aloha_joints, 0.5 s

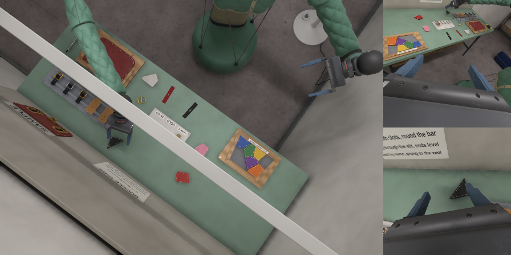R joints 108 64 -118 99 -129 48 66, 916 -520 85, 73 -15 -67, -21 -98 0, 87. L joints 38 45 2 130 -78 91 -5, 588 262 295, 26 -80 -54, -93 -35 7, 110. Torso joints 542. Base. Camera 908 -179 1259, -8 0 -100, -12 99 1
[0.657, 0.782, 0.033, 2.264, -1.360, 1.591, -0.090, 1.00, 1.887, 1.126, -2.063, 1.734, -2.252, 0.836, 1.160, 0.79, 0.542, 0.000, 0.000, 0.000]

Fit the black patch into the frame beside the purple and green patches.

[0.656, 0.782, 0.034, 2.264, -1.361, 1.591, -0.091, 1.00, 1.831, 1.150, -2.085, 1.698, -2.283, 0.743, 1.141, 0.79, 0.543, 0.000, 0.000, 0.000]
